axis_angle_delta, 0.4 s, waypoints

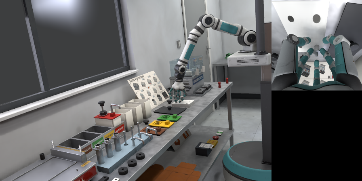R 543 341 63, 20 0 -98, 79 59 16, 58, tips 0 -41 147, 39 -12 147, 11 13 151, -31 43 147, -16 -6 151. Base. Camera -358 2139 616, 57 -79 -21, -82 -56 -14

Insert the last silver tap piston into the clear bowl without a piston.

position: 0.0 0.0 1.5; rotation: -0.45 0.89 -0.04 0.1; gripper: 4.3; index: 0.0 0.0 0.0; middle: -0.9 -0.7 -0.4; ring: 0.0 0.0 0.0; little: 0.8 0.4 -0.4
base: 0.0 0.0 0.0
